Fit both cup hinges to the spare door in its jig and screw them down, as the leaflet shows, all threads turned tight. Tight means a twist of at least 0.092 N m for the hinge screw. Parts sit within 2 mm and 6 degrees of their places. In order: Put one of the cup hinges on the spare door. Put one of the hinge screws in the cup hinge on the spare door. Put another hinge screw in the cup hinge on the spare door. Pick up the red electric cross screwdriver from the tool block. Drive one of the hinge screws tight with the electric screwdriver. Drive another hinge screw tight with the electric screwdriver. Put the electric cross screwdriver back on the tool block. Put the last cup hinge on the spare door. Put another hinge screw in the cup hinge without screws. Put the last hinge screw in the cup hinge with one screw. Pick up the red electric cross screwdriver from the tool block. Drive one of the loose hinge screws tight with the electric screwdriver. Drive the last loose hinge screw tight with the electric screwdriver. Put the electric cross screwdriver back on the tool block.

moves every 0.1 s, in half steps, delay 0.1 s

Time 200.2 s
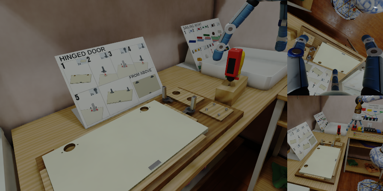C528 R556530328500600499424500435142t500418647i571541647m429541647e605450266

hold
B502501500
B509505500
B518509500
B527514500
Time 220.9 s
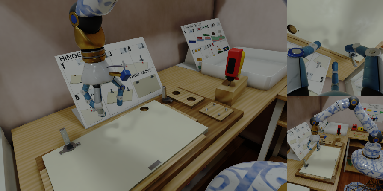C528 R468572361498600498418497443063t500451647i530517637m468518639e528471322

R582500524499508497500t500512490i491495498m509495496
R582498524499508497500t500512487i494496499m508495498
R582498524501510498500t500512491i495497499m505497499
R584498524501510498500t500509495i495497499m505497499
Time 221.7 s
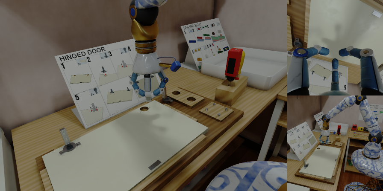C528 R504571373499600499411498454025t500476633i516510633m483510633e547463320

R582498524501508498500t500503498i497498498m503498498
R585498523501508498500t500501500i500499500m501500500
R582498524501508498500t500500499i499499499m501499499
R582500524500508500500t500503499i497498498m503498498
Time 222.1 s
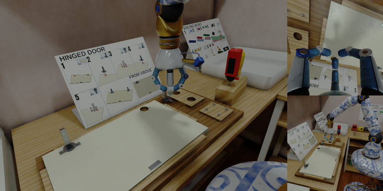C528 R519571377499600499409499458020t500480632i515508632m485509632e552461320

R582500524500508500500t500501500i500501500m500500501
R582498524501508498500t500501501i501501501m499501501
R581498525501510498500
R581502525501510498500
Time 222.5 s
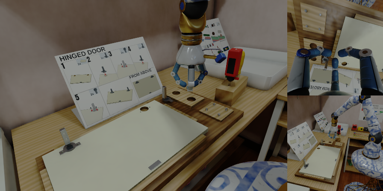C528 R536571383499600500407499464019t500481632i515509632m485509632e558461320

R576514523501508498500
R565532518501508498500
R538554509501508498500
R510572503500508500500
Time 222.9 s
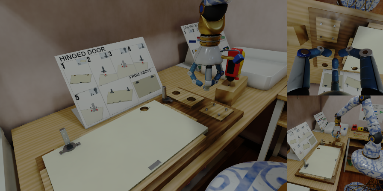C528 R551577388500600500404500470020t500482633i515509632m485509632e563464325

R498578499500506500500
R500572500501506498500
R504558500
R506542501
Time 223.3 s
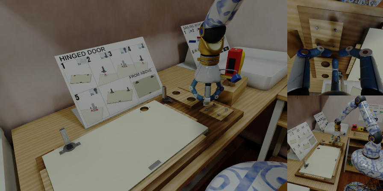C528 R551592388500600500403500474020t500482633i515509632m485509632e562470333

R508526502
R505516503
hold
hold
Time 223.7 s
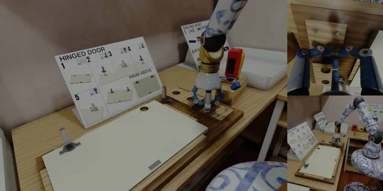C528 R553597388500600500403500474020t500482633i515509632m485509632e563472335

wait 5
R503502499
R504506497
R504510495
R504512497
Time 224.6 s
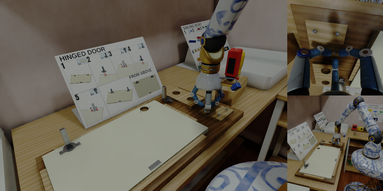C528 R553597388500600500403500474020t500482633i515509632m485509632e563472336

R501512498
R500510500e493506505
R500508500e493504505
R500508500e497504505
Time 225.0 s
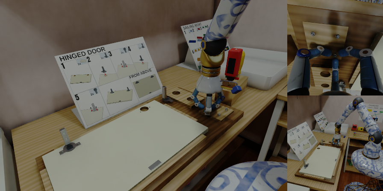C528 R553600387500600500403500474020t500482633i515509632m485509632e562473337

R500500500
Ri501500501
Rm499500501
hold
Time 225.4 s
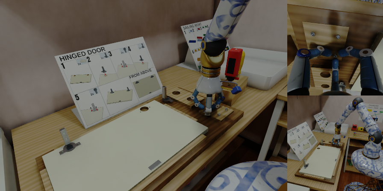C528 R553600387500600500403500474020t500482632i515509632m484509632e562473337

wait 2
Ri501501501
R497500501
hold
R497500501
Rt500502500i498499500m502499500
Rt500505500i496498500m504498500
